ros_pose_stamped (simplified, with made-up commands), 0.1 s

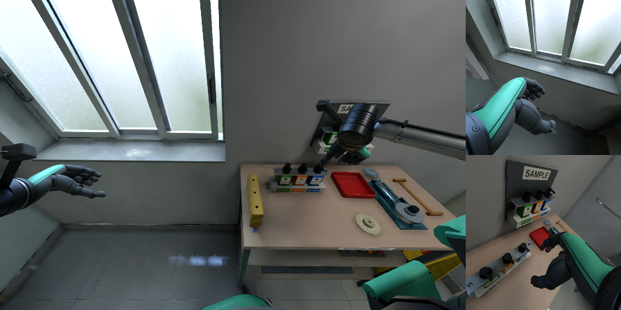R 370 -449 256, 21 3 -98, 13 -99 0, 64, tips 15 7 124, 24 86 125, 6 86 125, -10 40 66, -21 39 59. L 467 254 254, 25 -52 -82, -91 -42 -1, 64, tips 15 -7 124, 21 -86 125, 4 -86 126, -12 -87 121, -28 -89 109. Base. Camera 102 -25 600, 72 -22 -65, -28 -96 1
right_pose: {position: {x: 0.3696, y: -0.4487, z: 0.2562}, orientation: {x: -0.992, y: -0.067, z: -0.105, w: 0.009}}
right_gripper: {position: 0.0636}
right_thumb: {thumb_x: 0.0154, thumb_y: 0.0073, thumb_z: 0.1244}
right_index: {index_x: 0.0240, index_y: 0.0857, index_z: 0.1250}
right_middle: {middle_x: 0.0062, middle_y: 0.0861, middle_z: 0.1254}
right_ring: {ring_x: -0.0095, ring_y: 0.0404, ring_z: 0.0661}
right_little: {little_x: -0.0214, little_y: 0.0389, little_z: 0.0595}
left_pose: {position: {x: 0.4666, y: 0.2539, z: 0.2537}, orientation: {x: 0.803, y: -0.515, z: 0.255, w: 0.157}}
left_gripper: {position: 0.0639}
left_thumb: {thumb_x: 0.0154, thumb_y: -0.0074, thumb_z: 0.1244}
left_index: {index_x: 0.0214, index_y: -0.0863, index_z: 0.1253}
left_middle: {middle_x: 0.0039, middle_y: -0.0863, middle_z: 0.1256}
left_ring: {ring_x: -0.0123, ring_y: -0.0868, ring_z: 0.1213}
left_little: {little_x: -0.0276, little_y: -0.0890, little_z: 0.1093}
base: {forward: 0.0000, left: 0.0000, turn_left: 0.000}

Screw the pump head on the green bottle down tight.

right_pose: {position: {x: 0.3546, y: -0.4612, z: 0.2683}, orientation: {x: -0.986, y: -0.116, z: -0.121, w: 0.016}}
right_gripper: {position: 0.0640}
right_thumb: {thumb_x: 0.0155, thumb_y: 0.0071, thumb_z: 0.1244}
right_index: {index_x: 0.0239, index_y: 0.0859, index_z: 0.1250}
right_ring: {ring_x: -0.0095, ring_y: 0.0404, ring_z: 0.0654}
left_pose: {position: {x: 0.4668, y: 0.2542, z: 0.2536}, orientation: {x: 0.803, y: -0.515, z: 0.255, w: 0.157}}
left_gripper: {position: 0.0641}
left_thumb: {thumb_x: 0.0155, thumb_y: -0.0073, thumb_z: 0.1244}
left_index: {index_x: 0.0213, index_y: -0.0865, index_z: 0.1253}
left_middle: {middle_x: 0.0039, middle_y: -0.0865, middle_z: 0.1256}
left_ring: {ring_x: -0.0122, ring_y: -0.0861, ring_z: 0.1212}
left_little: {little_x: -0.0275, little_y: -0.0891, little_z: 0.1096}
